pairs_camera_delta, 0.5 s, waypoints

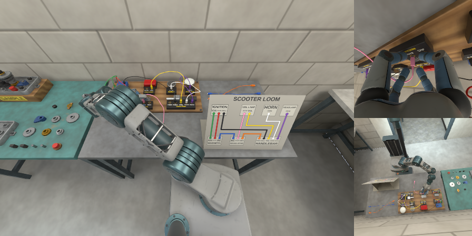R -222 -110 817, 38 -5 92, -28 -96 6, 39, tips 0 -33 160, 33 0 160, 0 25 158, -26 0 157. Base. Head 2 56. Camera 1536, 0 -56 -83

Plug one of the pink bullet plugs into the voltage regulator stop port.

position x=+2 y=-3 z=+1 rotation rx=-0.2 ry=+0.3 rz=-0.1 grip=-26 thumb thumb_x=+0 thumb_y=+18 thumb_z=-3 index index_x=-18 index_y=+0 index_z=-3 middle middle_x=+0 middle_y=-9 middle_z=+0 ring ring_x=+10 ring_y=+0 ring_z=+0 | base forward=+0 left=+0 turn_left=+0.0
